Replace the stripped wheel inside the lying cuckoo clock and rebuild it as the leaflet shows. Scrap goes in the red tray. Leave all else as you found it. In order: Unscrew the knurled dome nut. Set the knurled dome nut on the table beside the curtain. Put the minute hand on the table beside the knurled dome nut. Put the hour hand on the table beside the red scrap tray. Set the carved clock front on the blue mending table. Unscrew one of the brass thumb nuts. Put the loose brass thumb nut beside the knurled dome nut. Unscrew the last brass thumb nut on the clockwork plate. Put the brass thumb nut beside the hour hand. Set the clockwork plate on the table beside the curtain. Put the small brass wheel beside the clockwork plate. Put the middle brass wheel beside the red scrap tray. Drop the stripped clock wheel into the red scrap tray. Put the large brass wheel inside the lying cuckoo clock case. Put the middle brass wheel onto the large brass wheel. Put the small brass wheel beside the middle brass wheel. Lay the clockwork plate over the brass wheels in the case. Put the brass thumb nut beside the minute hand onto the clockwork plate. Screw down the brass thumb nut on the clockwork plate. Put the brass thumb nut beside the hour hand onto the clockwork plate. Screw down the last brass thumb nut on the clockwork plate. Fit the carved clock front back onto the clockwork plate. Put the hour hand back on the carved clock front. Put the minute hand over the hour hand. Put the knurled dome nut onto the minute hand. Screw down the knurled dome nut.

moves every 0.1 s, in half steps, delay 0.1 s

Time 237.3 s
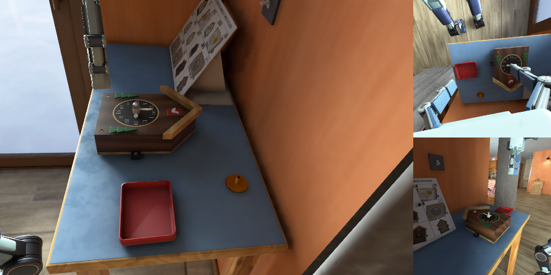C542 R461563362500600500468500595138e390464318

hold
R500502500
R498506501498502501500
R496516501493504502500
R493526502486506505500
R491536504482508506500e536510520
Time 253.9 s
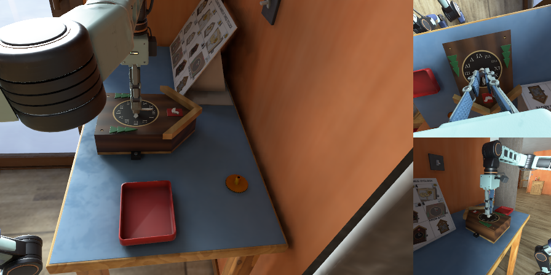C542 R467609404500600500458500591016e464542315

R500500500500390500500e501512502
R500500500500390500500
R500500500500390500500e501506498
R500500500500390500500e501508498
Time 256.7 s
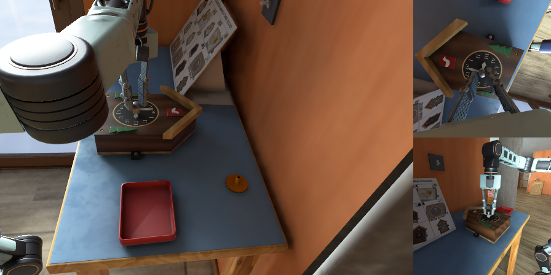C542 R467609404500600500411500454027e464545315

R500500500500610500500e499494502
R500500500500610500500e499494502
R500500500500610500500e499494502
R500500500500610500500
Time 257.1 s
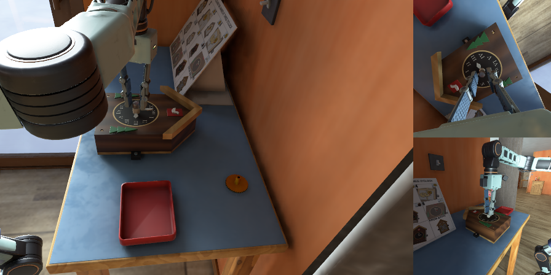C542 R467609404500600500406500534027e464544316

R500500500500610500500e499492502
R502498501501610498500
R502500501501610498500e499494502
R500500500500610500500
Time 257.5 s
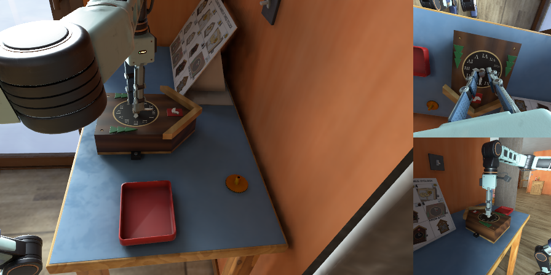C542 R467609404501600500463500593027e464541316

R500500500500610500500e499492498
R500498500500610500500
R500500500500610500500e499492498
R500500500501608498500
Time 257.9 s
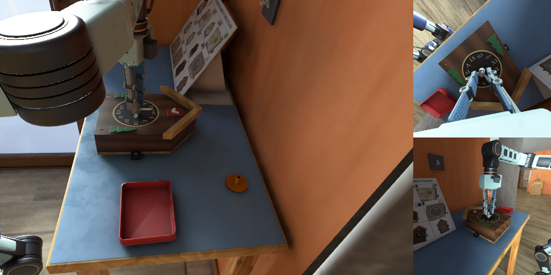C542 R467609404500600500543500590027e464539316

R500500500501588498500e499494496
R500498500500562500500
R500500500500534500500
R500500500500510500500
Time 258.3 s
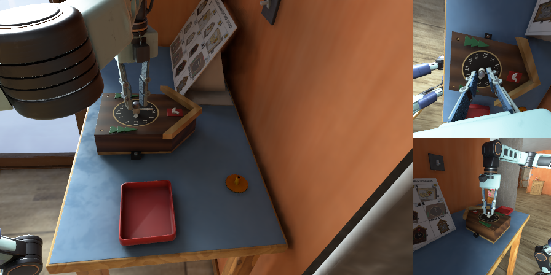C542 R467609404500600500586500551027e463537316

hold
hold
R500500500500476500473
R500500500500450500500e502510501
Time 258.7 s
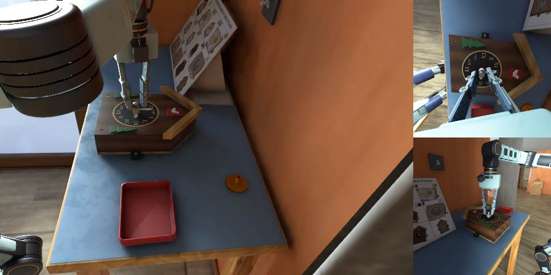C542 R467609404500600500586500552027e463537316

R500500500500422500500
R500502500500402500500e502514499
R502502501500392500500
R502502501499390502500e502516501
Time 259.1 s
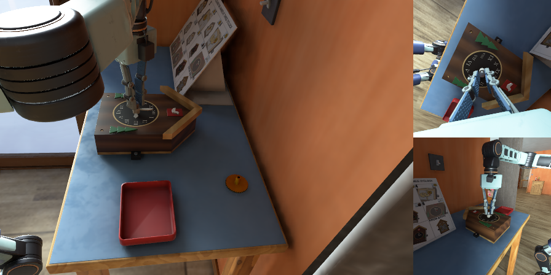C542 R467609404500600500539500592016e464539315

R502502501499390502500
R502502501500390500500e501512502
R502502501500388500500
R502502501500390500500e501512502
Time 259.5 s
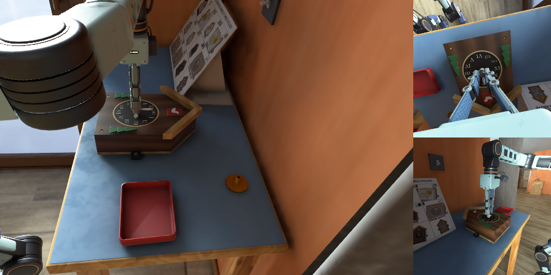C542 R467609404500600500458500591016e464542315

R502502501500390500500
R502502501500390500500e501514502
R500502500500390500500
R500502500499388502500e501510504
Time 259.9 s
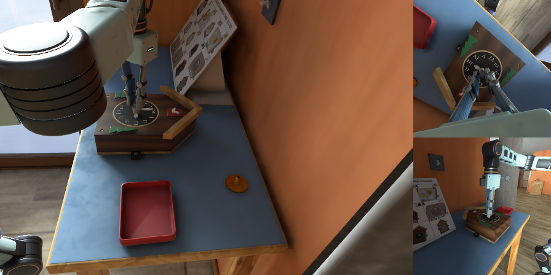C542 R467608404500600500404500529016e464544315

R500502500499390502500
R500502500500392500500e501506498
R500502500500390500500e501508498
R500502500499388502500e501514504
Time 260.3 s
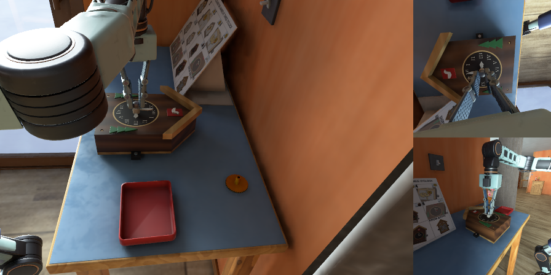C542 R467608404500600500414500449016e465545315

R500502500500390500500
R500502500500390500500e501506498
R500502500500390500500
R500502500500390500500e500506500
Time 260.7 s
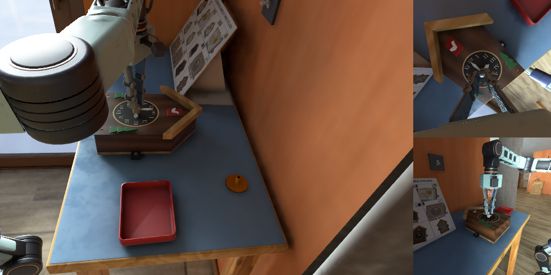C542 R467608404500600500481500402016e465546315

R500502500500390500500e501510504
R500502500499390502500e501510504
R500502500499390502500
R500502500500394500500e500504500
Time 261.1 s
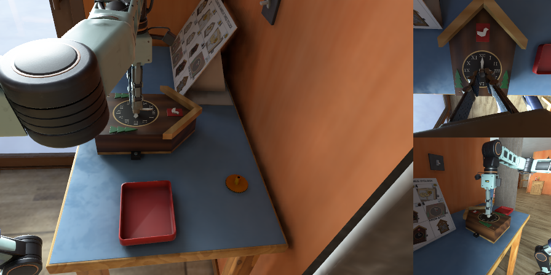C542 R467608404499600500559500420016e465547316

R500502500500412500500
R500502500500438500500e500504500
R500498500500466500500
R500496500
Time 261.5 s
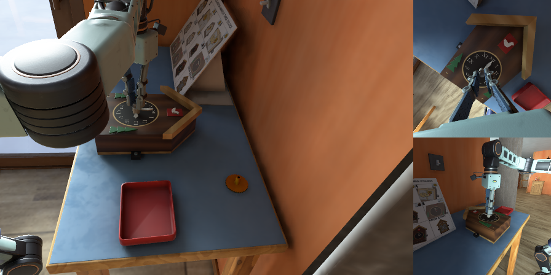C542 R467608404500600500594500466016e465548316

hold
hold
hold
R500480500
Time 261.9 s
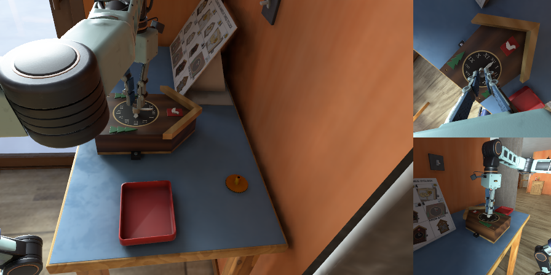C542 R467608404500600500594500467016e465548316

R501462498e499484498
R510458484500506500500e499474489
R527464470500514500500e497456470
R545474448500520500500
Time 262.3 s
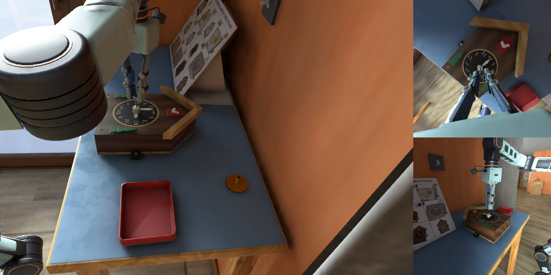C542 R470600400500600500593500462016e464541313

R558488428500522500500
R565498420499522502500e498500431
R567500418499520502500e496506437
R567502420498520499500e493504440
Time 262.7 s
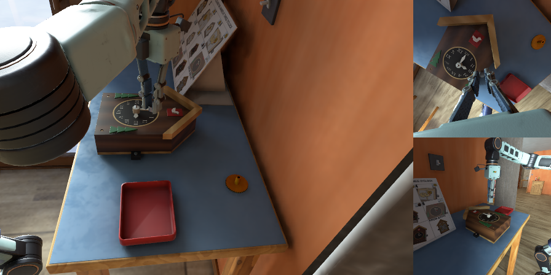C542 R483598384499600501585501448016e463540298

R567500420499522498500e491500442
R565498420498522499500e490500450
R567500418498520499500e489500454
R567500420500520500500e489502456
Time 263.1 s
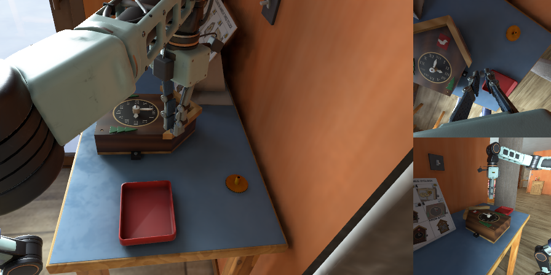C542 R498598366499600500576500435016e461540287

R567500420501522498500e490502460
R565500420499522498500e490502466
R567500420498522499500
R566502422500520500500
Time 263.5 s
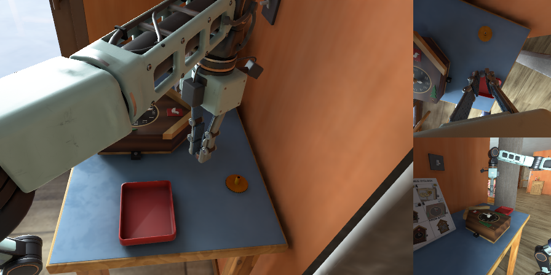C542 R512598348499600500564501423016e459540279

R566506422501522498500e494502482
R555524434499522498500e496518484
R540548449499522498500
R524576471499524498500
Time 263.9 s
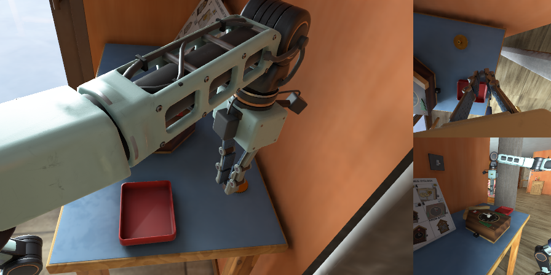C542 R524604334499600500551501414016e458543276

R511592489498522499500e500546494
R502588499500518500500e501548496
R499572502501514498500e500536494
R500548500501510498500e497526495
